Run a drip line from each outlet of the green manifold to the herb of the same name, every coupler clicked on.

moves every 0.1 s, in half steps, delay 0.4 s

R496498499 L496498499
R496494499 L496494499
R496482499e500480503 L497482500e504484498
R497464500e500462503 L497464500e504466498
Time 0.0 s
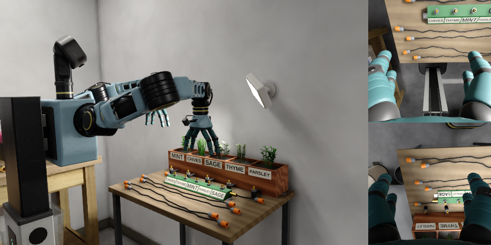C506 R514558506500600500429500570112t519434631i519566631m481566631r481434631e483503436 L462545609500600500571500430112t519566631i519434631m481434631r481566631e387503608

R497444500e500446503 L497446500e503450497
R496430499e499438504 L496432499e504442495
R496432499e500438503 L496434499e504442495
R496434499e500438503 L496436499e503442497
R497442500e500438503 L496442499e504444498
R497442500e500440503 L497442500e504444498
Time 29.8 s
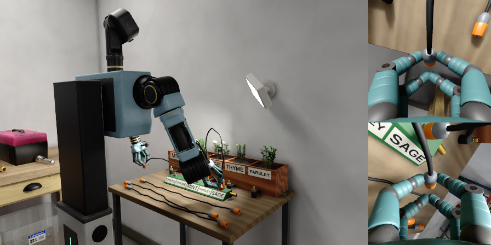C506 R534608547558581496581442493013t518487630i519516631m481503628r481493628e507567473 L435609651531595499451515414013t519515629i519485630m481495627r481505627e360527612

R407494615561500498500e451508548 L594486483470484455500
R406496619557492503500e456504552 L609488467473486463500
R407500621551486508500e462500554 L622490455479488472500
R410500620546480514500e470498556 L631492444484490479500
R414502618538476520500e477494556 L638494437487492487500
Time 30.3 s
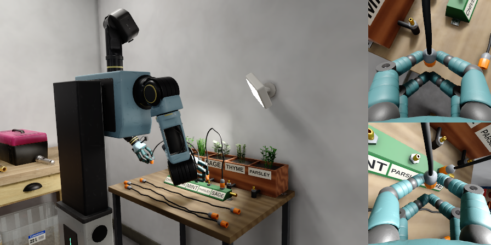C506 R518605567566571523573445459013t518487630i519516631m481503628r481493628e497570478 L446605655564575484467508406013t519515629i519485630m481495627r481505627e363533611

R420502618533470526500e486492556 L643496435492492494500
R426500617528464533500e496488556 L645498435497494500500
R436498610523462539500e507486552 L637500442502496507500
R449494601516460541500 L623502453506498512500
R464492582511464537500 L600502468507498513500
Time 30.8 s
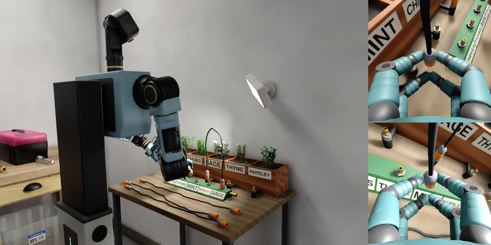C506 R500604592557564551581466452013t518487630i519516631m481503628r481493628e489570489 L471604646577560480475500403013t519515629i519485630m481495627r481505627e374542610

R476492561507470529500 L573502480506498512500
R487492538504478521500 L546500488505498509500
R492494519503486513500 L523498493
hold
Rt500521490i500465479m500474481r500526483 L501498498502500501500
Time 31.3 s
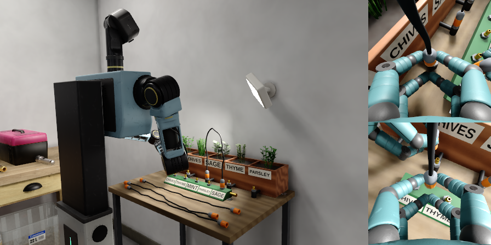C506 R488604613527567569595493470013t518487630i519516631m481503628r481493628e489568499 L496605637574565482477499403013t519515629i519485630m481495627r481505627e390546611

Rt500515494i500472486m500481488r500519489
Rt500510496i500479491m500488493r500513494
Rt500511496
hold
R503500497 L501498496
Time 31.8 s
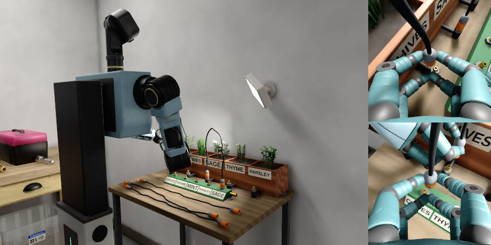C506 R486604617516568572597500478014t518486630i519517631m481503628r481493628e491566502 L500605636572568484478500403013t519515629i519485630m481495627r481505627e396545612

hold
L499500494
hold
hold
L500498497
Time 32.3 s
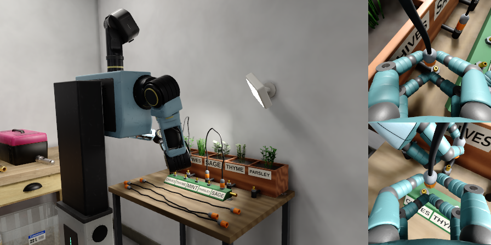C506 R486604617516568572597500478015t518486630i519517631m481503628r481492629e491566502 L501605636572568484478500403013t519515629i519485630m481495627r481505627e396545612

hold
hold
hold
hold
Li500540471
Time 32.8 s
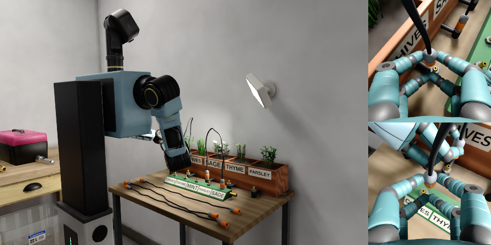C506 R487604617516568572597500478015t518486630i519517631m481503628r481492629e492566502 L500606636572568484478500403013t519515629i519485630m481495627r481505627e396545611

hold
R498498496 L498498496
R492502494 L495502491502500501500
R485506490498500499500 L490506487503500503500
R479510491 L488512483506500502500
R478514490 L487516484
R483518492 L491518485504500501500
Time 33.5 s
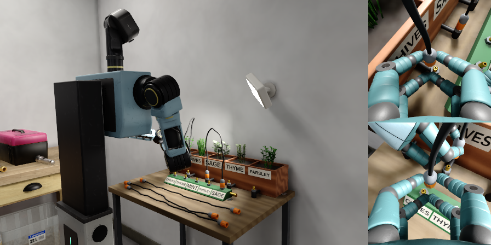C506 R487604617516568572597500478015t518486630i519517631m481503628r481492629e492566502 L501605636572568484478500403013t519515629i519485630m481495627r481505627e396545611

R489518494 L495520491
R495520496 L498522493
R498522496 L498522496
R498522496 L500522497
R500522497 L500520497
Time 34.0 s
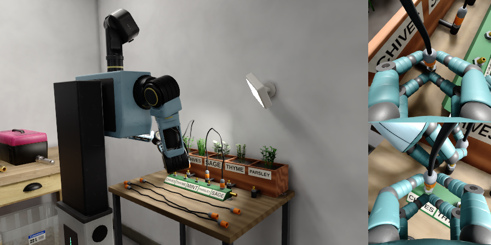C506 R483606616517568571597499478015t518486630i519517631m481503628r481492629e489567501 L498608634571569485478502403013t519515629i519485630m481495627r481505627e393546611

R500524497 L500522497
R500524497e505496507 L500524497
R500526497t500513494i499477489m500485491r500516491e504496508 L500526497
R501526498t500516493i499473486m500481488r500520489 L500526497
R503526500497500500500t500519491i499469483m500477485r500523486 L500526497
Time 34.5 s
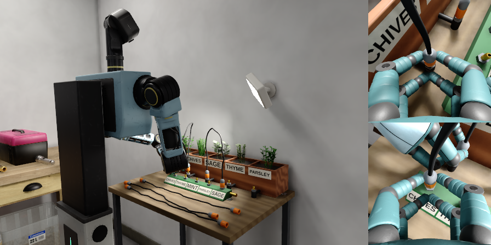C506 R482611616517568571597499478015t518486630i519517631m481503628r481492629e488567501 L498613633571569486478503403013t519515629i519485630m481495627r481505627e395548610

R503526500t500521489i499465479m500474481r500527482 L500526497
Rt500523488i499462476m500471478r500529479 L503520497t499476488i501540471
Rt499525486i499459472m500468474r500532475 Lt499474486i500539473
Rt499526485
hold
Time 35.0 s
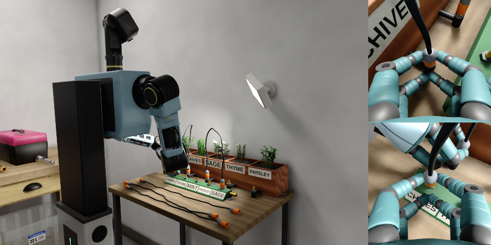C506 R482614615517567572597499478014t519486630i519516630m481503628r481493628e488566502 L498616633572568486478503403013t519515629i519485630m481495627r481505627e397549608

hold
hold
hold
hold
hold
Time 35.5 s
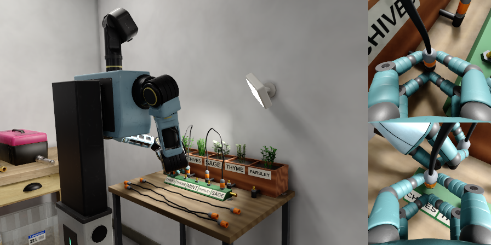C506 R482614616517567572597499478013t519487629i519516630m481503628r481493628e488566503 L498616633572568486478503402013t519514629i519485630m481495627r481505627e397550608

R501510498 L500510497
R501502496 L500502497e498490509
R501498496 L500498497
R501496496 L500494497
hold
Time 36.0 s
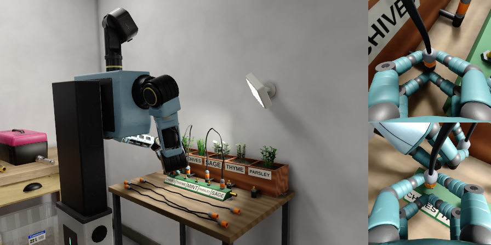C506 R482614616517567572597499478013t519487629i519516630m481503628r481493628e488566502 L498616633572568486478503402013t519514629i519485630m481495627r481505627e397550608

hold
hold
Rt500521489i500466480m500474481r500526482
Rt500516493i500473487m500481488r500519489
Rt500518492i500470484m500478485r500522486
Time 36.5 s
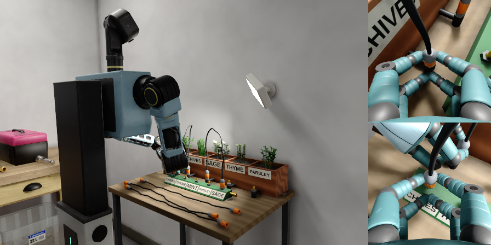C506 R482614616517568571597499478013t519487629i519516630m481503628r481493628e488567502 L498616633571569486478503403013t519515629i519485630m481495627r481505627e396548609

Rt500518492i500471485m500479486r500521487
R500498497t500512495i500479491m500487492r500513493
Ri500480491
hold
hold
hold
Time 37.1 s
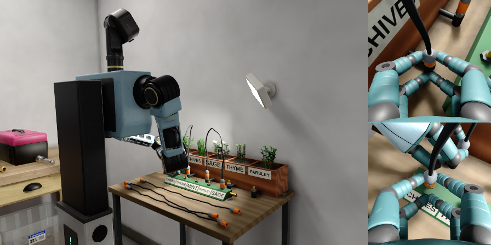C506 R482614616517569571597499478014t519486630i519516630m481503628r481493628e488567502 L498616633571569486478503403013t519515629i519485630m481495627r481505627e396548609

hold
hold
Rt500511496i500482493m500489494r500511494 Lt500478489i499535479m500527481r500474481
Rt500504499i500493498m500495498r500505498 Lt500490496i500516493m500512493r500488493
Rt500499500i500501500m500501500r500499500 Lt500501500i500499500m500499500r500501500
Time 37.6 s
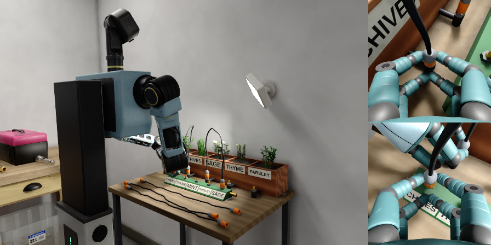C506 R482614616517569571597499478014t519486630i519517631m481503628r481493628e488567502 L498616633571569486478503403013t518515629i519485630m481495627r481505627e396548609

Rt500497500i500503500m500503500r500497500 Lt500503500i500497500m500497500r500503500
Rt500496500i500504500m500505500r500496500 Lt500504500i500496500m500496500r500504500
Rt500491500i500507500m500515501r500490501 Lt500507501i500494500m500489502r500512502
Rt500494501m500515502r500489502 Lt500507501m500487502r500513502
Ri500502500m500513502r500490502 Lt500503501m500488502r500512502
Lm500492502r500508502
R498494483496498499500m500504501r500496501 L488494498501502506500t500500501r500508502
R496488466490494497500 L473488501500504513500r500507502
R498478442481490495500 L455480508501508524500r500507501
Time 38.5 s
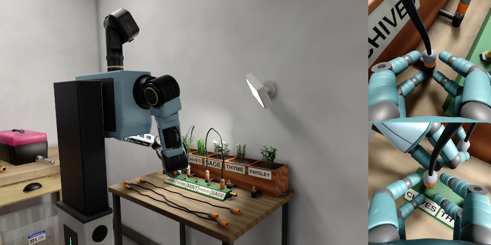C506 R482614616517568571597499478030t519477630i519524631m481516630r481483630e488567502 L498615633571569486478503403028t518523630i519478630m481485629r481515629e396548609

R501470419471484492500m500501500 L440474513504512534500m500499500
R516464395460478489500e551504456 L428468522505516545500i500500501r500503500
R533460377452472487500e564500456 L425464529507520552500r500499500
R553462371446470484500e574492460 L428462529510522557500
R568466372444470483500e575486465 L431464524512524558500r500498500
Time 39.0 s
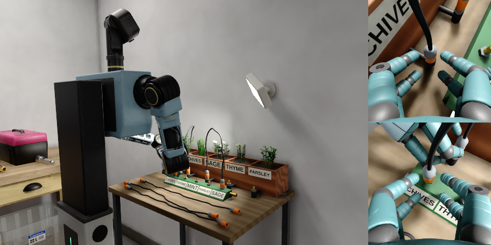C506 R482612612516571568598497480031t519477631i519524631m481523631r481477631e490567499 L495614634567573484476502403031t518524631i519476631m481478631r481523631e394546611

R581472375444470483500e574480470 L438466516515524558500
R589476377444470483500e574476472 L441472509517524555500
R597482380444470483500e571472473 L443478497520524552500
R602488384444472483500e568468473 L445482489521524550500
R605496387444472483500e564466472 L444488477525524549500
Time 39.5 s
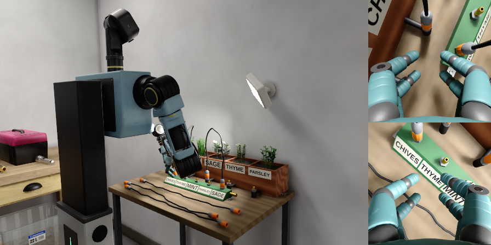C506 R489606589514588546599484500031t519477631i519524631m481523631r481477631e502567490 L481608639537591482463496407031t518524631i519476631m481477631r481525632e394537617

R606500388446474484500e561464469 L441494468526524547500
R606508388446472484500 L437502457529524547500
R606512388444472483500 L435506450530522545500
R602518387443472482500 L430514441535522546500
R599524387443472482500 L428520434538520546500
